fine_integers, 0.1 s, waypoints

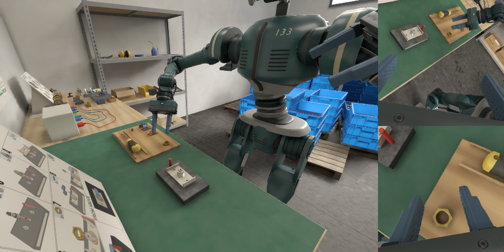R 422 -227 87, 45 38 -81, 64 -77 0, 47. L 284 230 350, 34 -77 -55, -75 -57 34, 110. Base. Camera 716 337 388, -56 -72 -42, -78 63 -3
42189,-22738,8739,-26377,-9461,-8592,4736,28378,22985,34999,21385,-8271,8767,11000,0,0,0

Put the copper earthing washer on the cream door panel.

38556,-35423,7162,-28912,-2895,-10052,4736,28383,22987,34993,21396,-8272,8768,11000,23,34,-1
